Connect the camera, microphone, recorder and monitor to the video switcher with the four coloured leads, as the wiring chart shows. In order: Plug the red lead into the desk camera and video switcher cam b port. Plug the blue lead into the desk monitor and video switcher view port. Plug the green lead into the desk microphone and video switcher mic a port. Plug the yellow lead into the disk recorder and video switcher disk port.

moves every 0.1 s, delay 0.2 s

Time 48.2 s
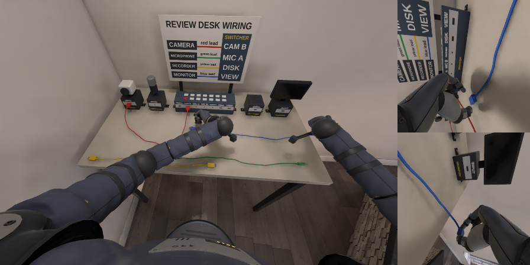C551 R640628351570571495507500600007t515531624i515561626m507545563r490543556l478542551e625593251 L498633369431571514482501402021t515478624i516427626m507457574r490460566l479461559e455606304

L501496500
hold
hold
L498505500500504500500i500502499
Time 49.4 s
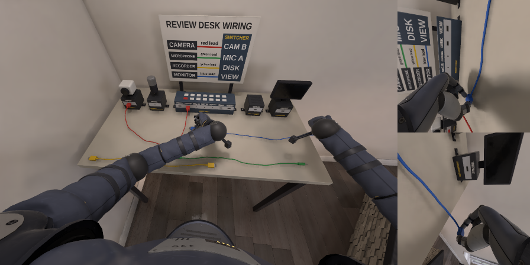C551 R640628351570571495507500600007t515531624i515561626m507545563r490543556l478542551e625593251 L496638369433571524466500406007t515469623i516438624m506457573r490460565l478461559e447609302

L500503500t501497500i500505499m500500499r500500499l501500499
Lt502492498i502509497m500500497r500500497l501499498
Lt502491498i502510498m500500497l501500497
Lt502490497i502510497m500500497r500500497l500500498
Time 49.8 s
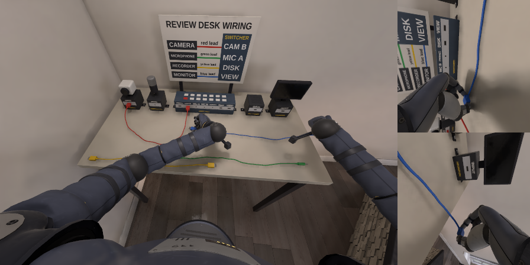C551 R640628351570571495507500600007t515531624i515561626m507545563r490543556l478542551e625593251 L496640369433571524466500406007t515469624i516438624m507457572r490460564l479461558e447609301

Lt501489497i501511497m500500497r500500497l500500498
Lt501487497i501512496m500500497r500500497l500499498
Lt502486496i502513496m500500497r500500497l501499498
R499499500 L500498499t502490497i502509497m500500497l500499498
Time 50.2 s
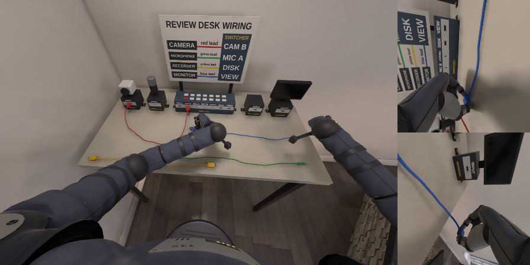C551 R640628351570571495507500600007t515531624i515561626m507545563r490543556l478542551e625593251 L496640369433571524466500406006t515469624i516439625m507457567r490460560l479460554e447609301

R498498500500498500500 L500491499500502500500m500500497r500499498l500499498
R495496499500495500500 L500481498500504500500i501510497l500499498
R491492497500492500500 L499471494500506500500m500499498r499499498
R489489496500489500500 L498465491500509500500l500499499
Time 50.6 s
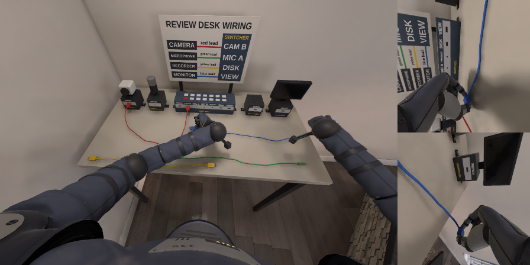C552 R638627350570571498504500600007t515531624i515561626m507545563r490543556l478542551e625592250 L496636368434571526463500407006t516469624i516439625m507456564r490459558l479459552e446609302

R487487494500486500500 L496467488500512500500t501489497i502511496m500499499r500499499
R485487493500484500500 L493473485500513500500t501487496i502514495r500498499
R484488493500482500500 L491481484500514500500t501484495i503516494e471495500
R485488494500482501500t501515495i502486495 L491486485499515500500t501482494i503518493e470495499
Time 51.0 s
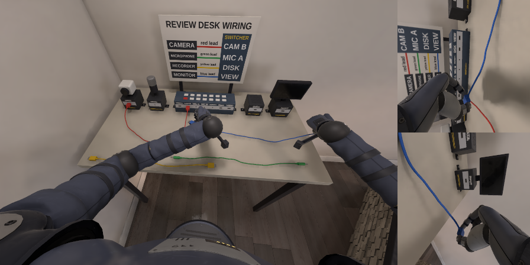C551 R633622349570571512483500599007t515531624i515561626m507545563r490543556l478542551e630586244 L495622363440571537448500415007t516469624i516439625m507455563r490458556l478458551e437607303

R486490495500483501500t501513496i502487496 L494490488499514500500t502479493i504520492
R487493498500483500500t502516495i503485495 L499493491500514500500t502481494i503518493
R489497501499482500500t501513496i502487496m500500499 L505496495500514500500t501484495i502516494
R490499504499482501500t501512496i501488496 L511498499500514500500t501491498i500510497
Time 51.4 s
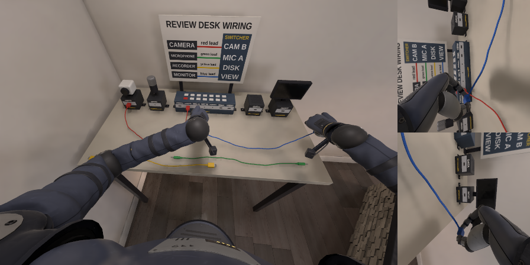C551 R626617348564571530457500590006t515532624i516561626m507545563r490543556l478542551e635577238 L493617358449571549430500428006t515468624i517439625m507455563r490457556l478458551e426605302

R492501508500482501500t502514495i502486495 L518501504500515500500
R493503511500482500500t502517494i503483494 L524504507500515500500
R494505513500483500500t502519493i503481493 L527506510500514500500t502489497i502511497
R494506513500483501500t503522493i504479492 L529506512500514500500t502486496i502513496
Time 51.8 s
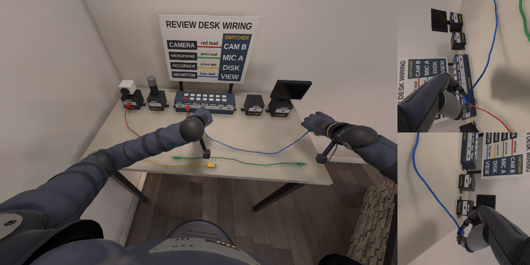C551 R622618352553571546434501575006t515532624i516561626m507545562r490543556l478542551e637572237 L501617360461571559416500446007t515469624i515439625m507455563r490457556l478458551e424604303

R494506513500482501500t503524491i504477490 L530506512499515499500t502484494i503516494
R495506514500482500500t503525490i504475489 L530506511499515499500t502481494i503518493
R495506514500482500500 L529506511500515499500t502479493i504521492
R494506514500482500500t503522492i504478491 L530506512500515500500t503477491i504523490
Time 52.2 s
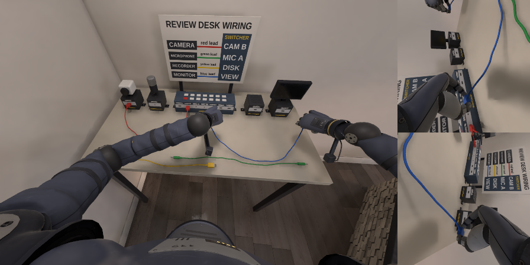C551 R619620358539572558417500556006t515532624i515561625m507545562r490543556l478542551e636572242 L515620365475571566406499465006t515468624i516439625m507455563r490457556l478458551e429601306

R494506515500482500500t503524490i503475489 L529506513500515500500t502477491
R494507516500482500500t503521492i503478491 L530507513500515499500
R493508518501482500500t503519494i502481493 L529508515500515499500t504478492
R493509520501483500500t503520493i500478491 L528510518500514499500
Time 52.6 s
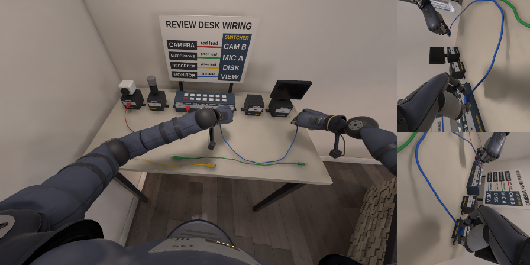C551 R616623365522572566405500531005t515533624i519561626m507545562r490543556l478542551e632578250 L529623371490571570401499487005t513467623i520439625m507455563r490457556l478458551e435598310

R494512525500486500500t503513496i499485495 L524512523500512499500t507478492
R496512528500489500500t503511497i500489496 L518513526500509500500
R497509525500494500500 L510509524500505500500
R499504519500498500500 L505504519
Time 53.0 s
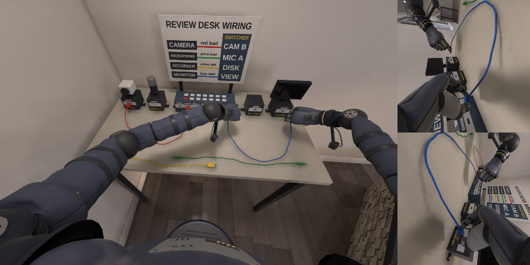C551 R613628376506571570400499510006t516532624i516561626m507545562r490543556l478542551e623586265 L540628381503571570400499505005t514468624i520439625m507455563r490457556l478458551e443592315

R500501509500499499500 L502501510500501499500t506481493i499520491
Lt506489496i498513495
Lt505491498i499509497
Lt501490497
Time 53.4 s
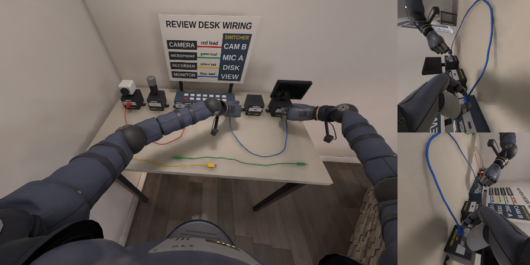C551 R612630381505571570400500507007t516531624i516561625m507545562r490543556l478542551e619586272 L542629386505571570400500507007t519469624i516440625m507455563r490457556l478458551e447590316

L499500500t499490497
hold
R500499502500500499500 L500499501501501502500
R499498505500499497500 L502499502501503506500
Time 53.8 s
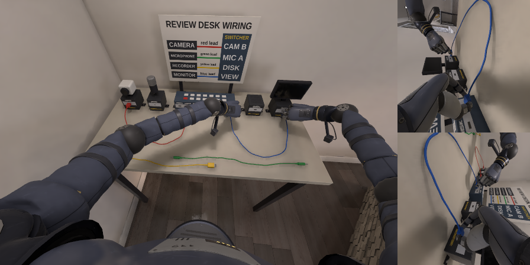C551 R612630381505571570400500507007t516531624i516561625m507545562r490543556l478542551e619586272 L541629386505571570400500507007t519469624i515439625m507455563r490457556l478458551e447590316

R499498506 L503499503501504509500
R500499505 L502499504501505509500t498490497e509485507
R500500504 L501499503501504506500e506488505
R499499504t500512497 L501499503
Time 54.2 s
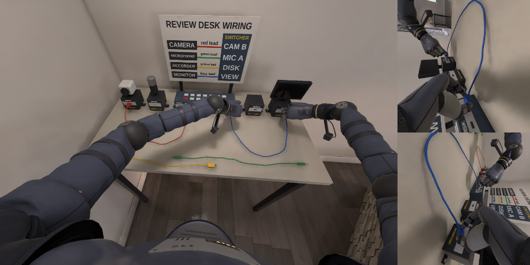C551 R612629383506571570400503506007t516531624i516561625m507545562r490543556l478542551e618585274 L542629387501570571401489513007t518469624i515439625m507455563r490457556l478458551e450585318

R500499503 L500500503
R501500504 L500499504
L500499505
R501500502t500513496i502487496 L499500505
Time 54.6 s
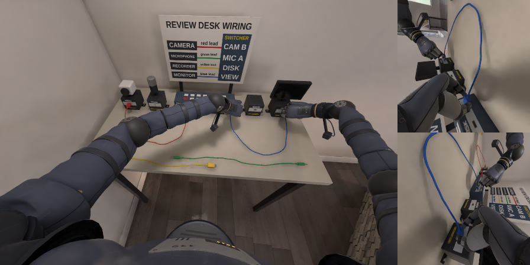C551 R613629385506571570400502506007t516532624i516561625m507545562r490543556l478542551e617585277 L542629389501570571402487514007t516469624i515439625m507455563r490457556l478458551e452584319

Rt500516495i502485495 L499501505t500489497i502511496
R500501502t501518494i503482494 Lt499487496i502514495
Rt501520493i503480493 Lt499484495i502515494
Rt502523491i504477491 Lt499481494i503517494
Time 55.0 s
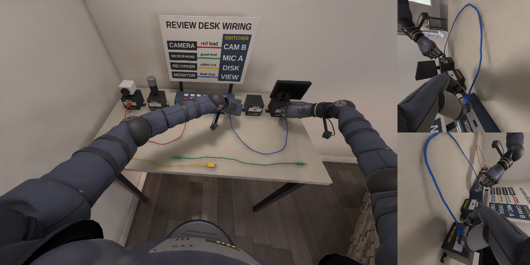C551 R613629385506571570400503506006t516532624i516561625m507545562r490543556l478542551e617585278 L542629390501570571402487514007t517469624i516440624m507455563r490457556l478458551e452584320

Rt502525490i505475490 Lt500478492i504520492
R501501503t503533485i506467484 L498501505t501468486i506529485
R502501505t503534483i507465482 L497501507t501466484i505531483
R503501507t503535483i507465481 L497502509i505532483
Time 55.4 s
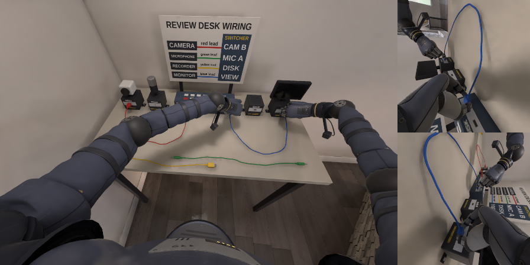C551 R613629385506571570400503506005t516533624i515561626m507545562r490543556l478542551e616585278 L542629390501570571402487514006t517468624i517440624m507455563r490457556l478458551e452583320

R504502508t503534483i507464481 L497502511
R504502510 L496502513
R505503511 L496503515
R506504512 L495504516t503466484
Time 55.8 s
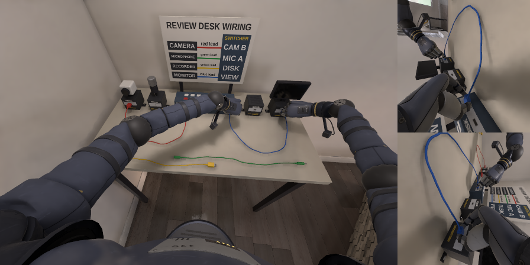C551 R614629387505571570400502505004t516534624i516562626m507545562r490543556l478542551e615584282 L542629392502570571402487515006t517468624i516440624m507455563r490457556l478458551e453583321

R507504514 L495505518
hold
L496504512
L496504511t499467485
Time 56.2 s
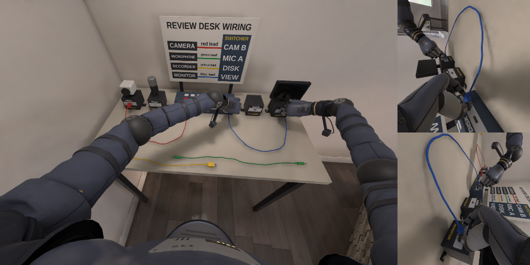C551 R614629389505572570400502505003t517536623i516564626m507545562r490543556l478542551e613583284 L542629394502570571402487515005t520468624i516440624m507455563r490457556l478458551e454583321

hold
hold
L497506511
L499508512
R505503510 L499508512
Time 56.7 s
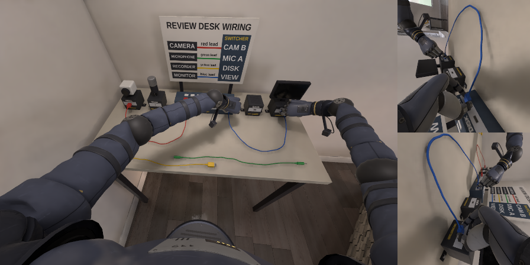C551 R614629389505571570400502505003t517536623i516564626m507545562r490543556l478542551e613583285 L542629394502570571402487515005t520468624i516440624m507455563r490457556l478458551e454583321

L497507512
L497507512500499501500t497467485
hold
hold
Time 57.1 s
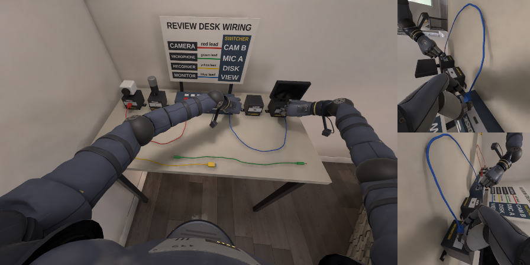C551 R614630389505571570400502505003t517536623i516564626m507545562r490543556l478542551e613583285 L542629395502570571402487515005t520468623i516440624m507455563r490457556l478458551e456583321

R503502507t502529486i507463481 L498506508t496469486i506531485
R501501504t502527488i506465484 L500506504t495471488i505528487
R500501501t502525489i506467485 L501505501t495473489i505527488
R499501499500501500500t501524489i505469486 L502504499t495474490i505525489
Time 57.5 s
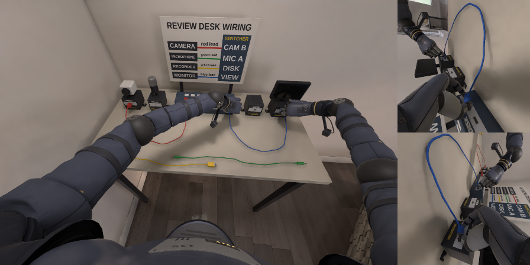C551 R614629388506571570400503505004t517535623i516563626m507545562r490543556l478542551e614584282 L543629394501570572402487514005t520468624i516440624m507455563r490457556l478458551e455583320

R498500499t502525490i505471488e507498493 L503504497t495475490
R498500498t501522492i504475490e506499494 L503503497t496475490i505524489
R499500497t501514496i502484495l500500499 L503503497i504523490
Rt501517494i501484494 Lt496475491i504522490
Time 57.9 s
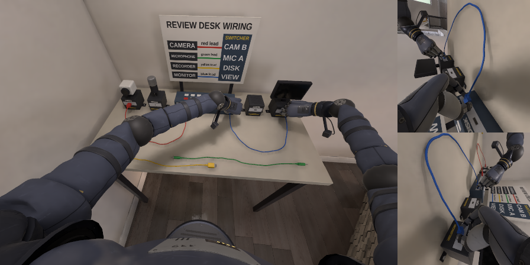C551 R613629386506571570400503506005t516533624i516561626m507545562r490543556l478542551e616583279 L543629392500570572402486513006t518469624i516441624m507455563r490457556l478458551e454583319

Rt502521492i501481493 L503502497
Rt502523491i503479492 Lt497476491i500521491
Rt503526490i504475490
R500500500 L502501500i495518492
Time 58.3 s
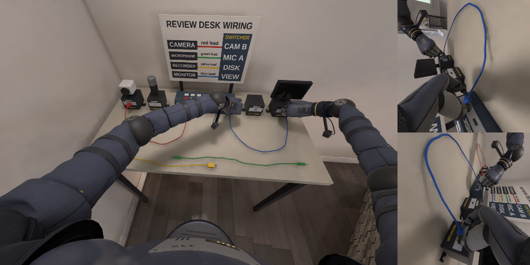C551 R613629386507571570400503506006t516532624i516562626m507545562r490543556l478542550e617583278 L543629392500570572402487513007t518471624i523442625m507455563r490457556l478458551e454583319

R500501502t503520493i502481493 L501500502t498480494i493516493
R500502501t499507498i494492497 L501500503t500493499i499504499
Rt497499500i493501500 Lt501501500i506500500
Rt499498500i497502500 Lt501502500i506498500
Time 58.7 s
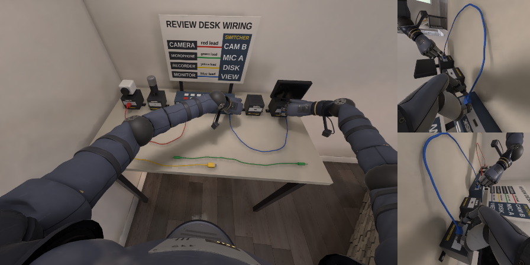C551 R613628387506571570400502507006t517532624i521561626m507545562r490543556l478542550e616583280 L543629392500570571402486514008t516472624i519442624m507455563r490457556l478458551e455583320

Rt500497500i499503500 Lt499502499i503497500
Rt500496499i499504499 Lt499503500i502496501
R500500501t500493500i499508499m500499505r500498504l501498502 L499500500t498504500i499494501m500501503r500501502l500501502
R500500500i499506499m500498507l501498505 Lt498503500i497496501m500501505r500502503l501502503
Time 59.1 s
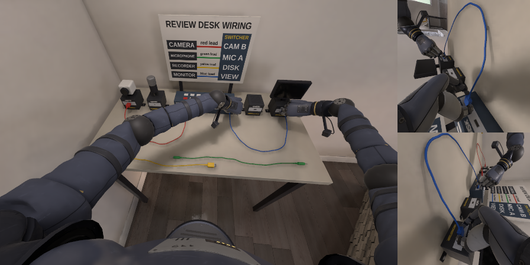C551 R613629387506571570400503506010t516529624i516565626m507545562r490543556l478542550e615583279 L543629392500570571402486514013t518475624i526439625m507455563r490457556l478458551e455582319

Ri500503500m499498508r500498507l500499504 Lt498500500i494495500m500501507r500503504l500501502
R500500499t499499500m499500506r500500504l500499506 L500500500i494496500m499500506r500501505l501502503
Rm499501505r500500504 Li495496500m499500505l501502503
R500500499i500499500m500500502r500500502l501500504 L501500499i496498500m500500504r500501503l501502503
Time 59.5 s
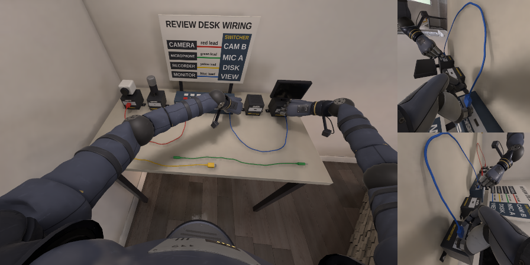C551 R613629387506571570400503506018t516523624i515571625m506543570r490541562l478540555e615583280 L543629393500570571402486514018t516478625i521433626m507457569r490460560l478459554e455583319

R499499498m500500502r500500502 L501499497i497499500r500500502l500500502
R499494494 L500494492i498499500r500500502l500500502
R499489488r500499501 L498489487r500500502
R499487483500502500500r500499501 L494485480500499500500r500500502l500500502
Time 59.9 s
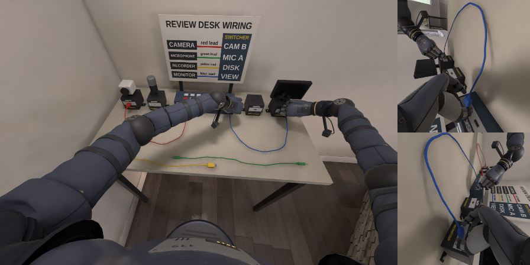C551 R613629386506571570400503506018t515523624i515571626m506543573r490541565l479539559e617583278 L543629391500570571402486514019t516477625i516430626m507457574r490460564l479461557e454583319

R498487479500505500500 L490484474500497500500i499500500
R497490478500509500500 L487488474501492499500
R497493479501513500500 L484494476501486499500
R497496480501516501500 L482497479501483498500
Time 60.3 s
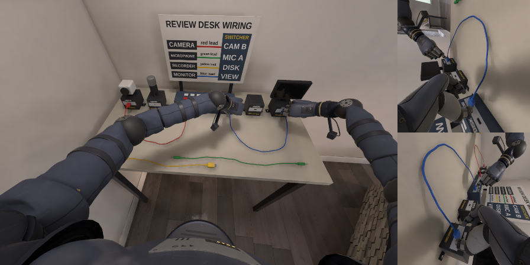C551 R613623379511571569401503512018t515523624i515571626m506543574r490540566l479539560e625582265 L540622382498570572401486510019t516477625i515430626m507457574r490460566l479461559e445585319

R496498479501516501500t500503501i500496500 L481499480501483498500t499496500i500503500
R496499479501516501500t501505500i501494499e515483474 L480501480501483499500t500493499i501507499r500500499l500500499
R496500479500516501500t500502500i500497500 L479502481502482499500t500497500i500503500r500499500l501500500
R496501479500516501500 L479502481502482498500r500499500e495512492
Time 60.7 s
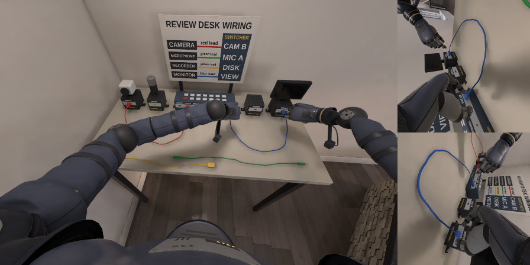C551 R612622369526571566406502535016t515525625i515569626m506543574r490540566l479539560e632577252 L531621373482569570402490486016t515475625i515431626m507457574r490460566l479461560e440592315

R496503479501516501500 L479503481501483499500r500500501
R496502479501516501500 L479503482501483499500i500499500
R497502480501516501500 L480503482501483499500
R498502480501516501500 L479502481501483499500
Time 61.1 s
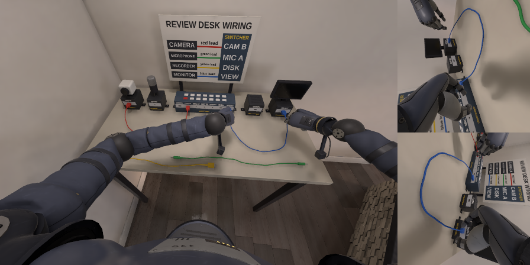C551 R610622360541570558417501556014t515526624i515567626m506543574r490540566l479539560e635574244 L521622364466568565409493460014t515473625i515433626m507457574r490460566l479461560e437597311

R497502480501517501500 L479502481501483499500
R497502480501517500500 L479502482501482499500
R497502481500516500500 L480502482501482499500
R498502481500516500500 L480503481501483499500
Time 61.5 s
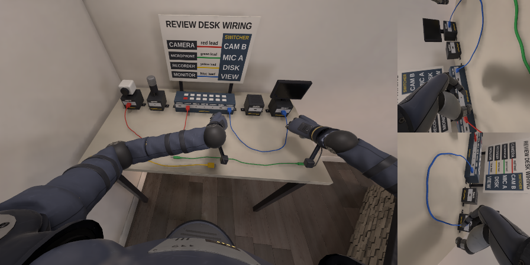C551 R610623350553570548434499575014t515526624i515567626m506543574r490540566l479539560e635577238 L511623356452568556422497438014t515473625i515433626m507457574r490460567l479461560e437603307

R498503480501517500500 L479503482501483500500
R497503480501517500500 L478503482501483500500
R497503481500516501500 L479503482501483499500
R498504481500516501500 L480503482501483499500e505515483
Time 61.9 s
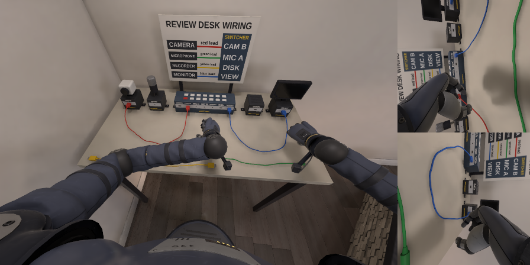C551 R609624341563570534454497589014t515526624i515567626m506543574r490540566l479539560e633582236 L501624347441568543441500419014t515473625i515433626m507457574r490460567l479461560e437607302

R498504480501516500500 L480503482501483499500e513534460
R498504480501516500500 L480505481501483499500e520542444
R498505480500516500500 L479506481501483500500e521535445
R497505482500516500500 L480506482501484500500e519524453
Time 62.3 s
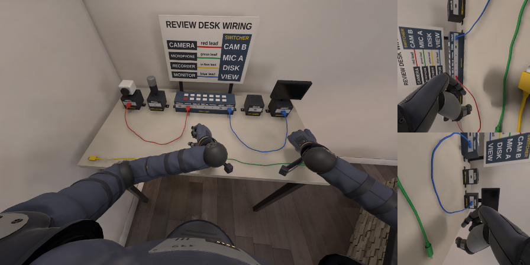C552 R608626331568571519477496597014t515526624i515567626m506543574r490540566l479539560e630589235 L492625338434570528464503407014t515473625i515433626m507457574r490460567l479461560e442620287

R497505484500514500500 L481507484501485500500e515517460
R498505487500512500500 L485507487501487500500e512511470
R499504489500509500500 L489506489501490500500e508506479
R499502494500505500500 L494503494e504503489
